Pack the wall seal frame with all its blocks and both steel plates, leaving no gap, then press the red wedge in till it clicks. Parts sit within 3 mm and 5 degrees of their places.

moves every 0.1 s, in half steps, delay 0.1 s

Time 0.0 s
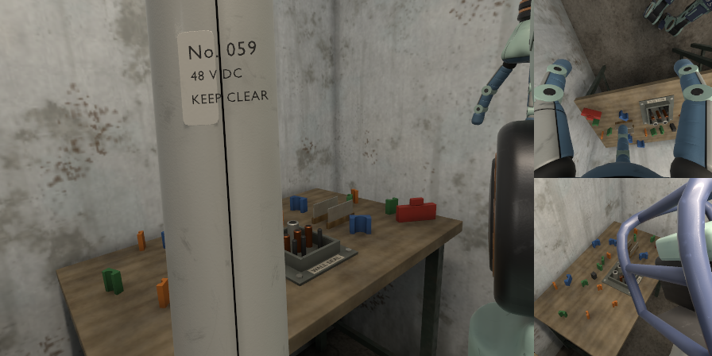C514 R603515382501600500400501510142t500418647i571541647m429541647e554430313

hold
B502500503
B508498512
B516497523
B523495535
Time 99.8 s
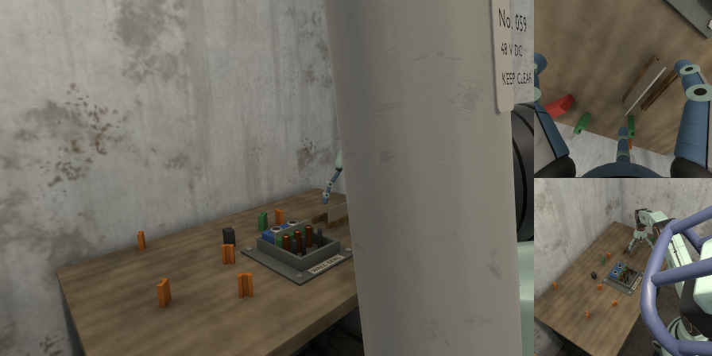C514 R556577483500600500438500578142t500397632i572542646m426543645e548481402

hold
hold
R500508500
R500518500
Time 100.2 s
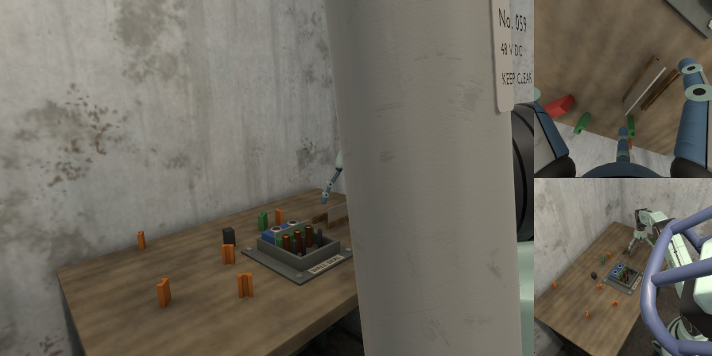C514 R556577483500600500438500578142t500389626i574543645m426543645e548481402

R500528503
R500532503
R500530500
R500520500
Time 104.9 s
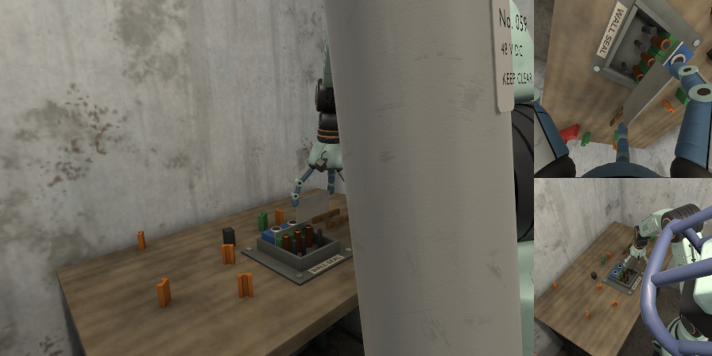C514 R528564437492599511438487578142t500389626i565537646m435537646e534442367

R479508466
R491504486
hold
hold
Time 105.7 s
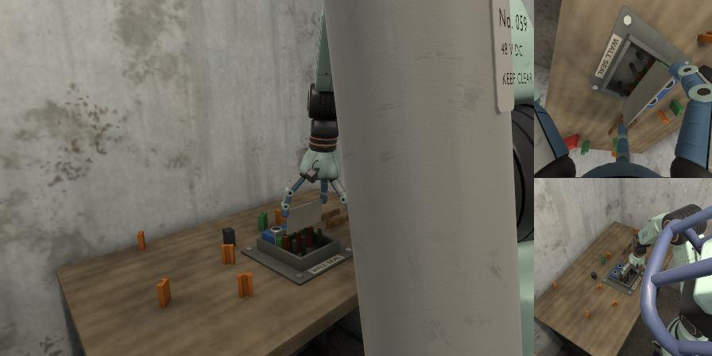C514 R523567429491599511438486578142t500389626i565537646m435537646e532440364

R499544504
R499538502
R498528499
R499530502
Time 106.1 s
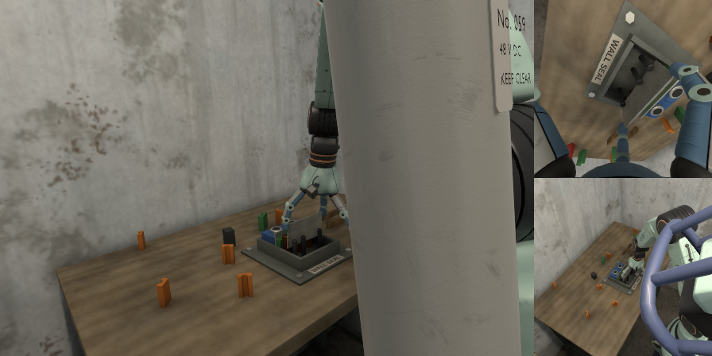C514 R522575430491599510438486577142t500389626i565537646m435537646e532445371

R499536502
R499532502
R500522500
R501510498504500501500
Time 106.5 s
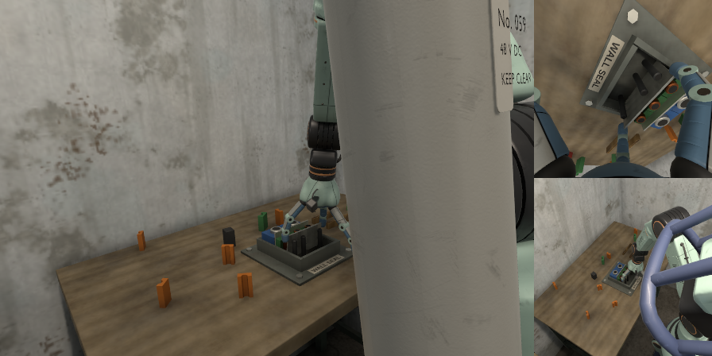C514 R522583430491599510438487577142t500389626i565537646m435537646e531449376

R501502498506500502500
hold
hold
hold
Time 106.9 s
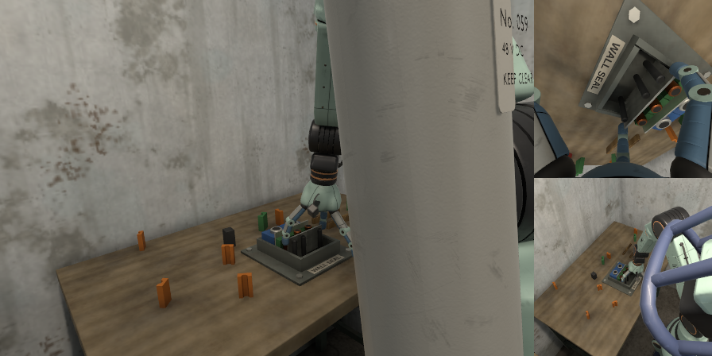C514 R522585430490599512438484577142t500389626i565538646m435537646e531449376

Ri506503499m494503499
Ri507504498m493504498
Ri508505497m492505497
R500502500i506504498m493504498
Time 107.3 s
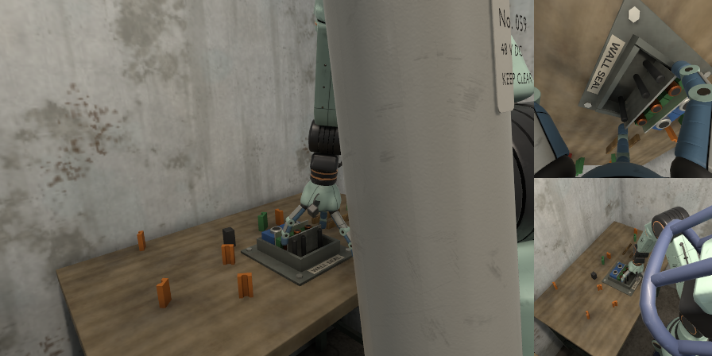C514 R522585430490599512438484577142t500389626i569540645m432539646e531449376

Ri503502499m497502499
Ri501500501m498501500
Ri501500501m498501500
hold
Ri502501499m498501499
hold
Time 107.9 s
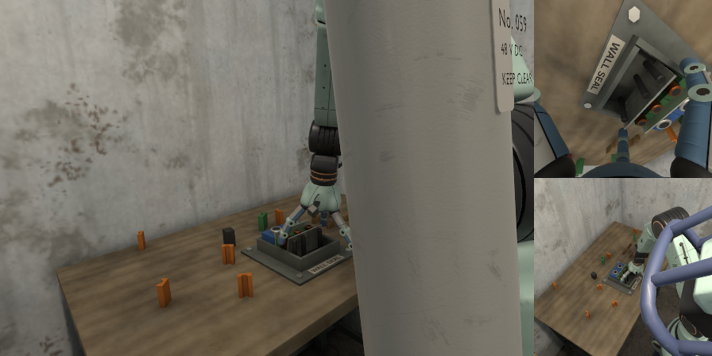C514 R522585430490599512438484577142t500389626i576544644m424544644e531449377

hold
R500478500i501501500
R500458500
R501450498
R500454500
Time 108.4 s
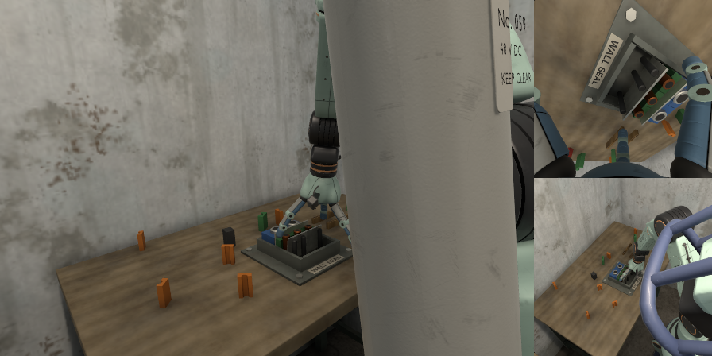C514 R522579430489599512438484577142t500389626i578545643m423544643e532446373

R500470500
hold
hold
hold
hold
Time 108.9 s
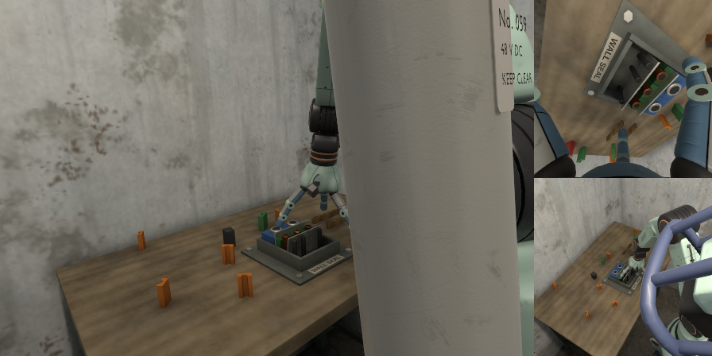C514 R522574430490599512438484577142t500389626i577545643m423544643e532443369

hold
B504496500
B511488500
B519481500
B525475499
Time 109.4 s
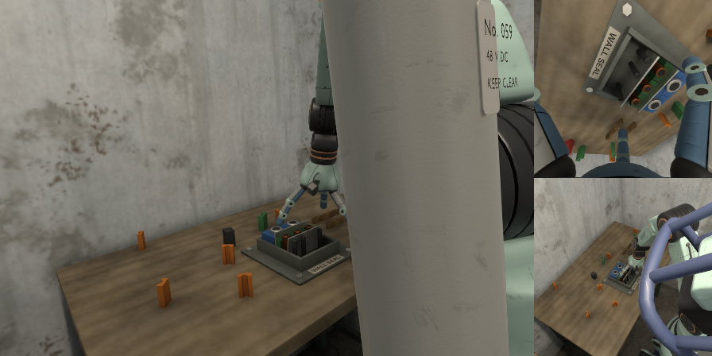C514 R523573434490599513438483577142t500389626i577545643m423544643e533443372

B529470499
B531468499
B531469500
B528472500
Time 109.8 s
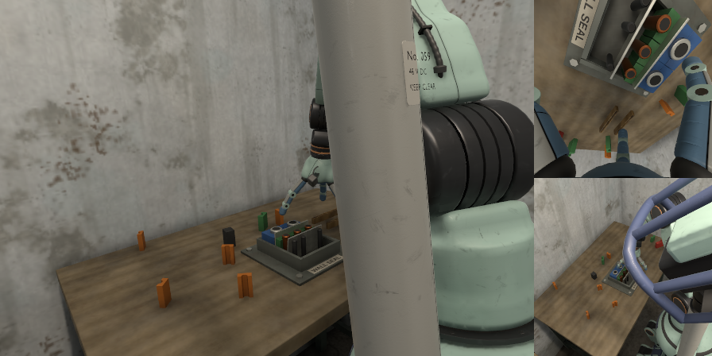C514 R526574453490599512438484577142t500389626i577545643m423544643e535443389

B523477500
B517483499
B509491499
hold
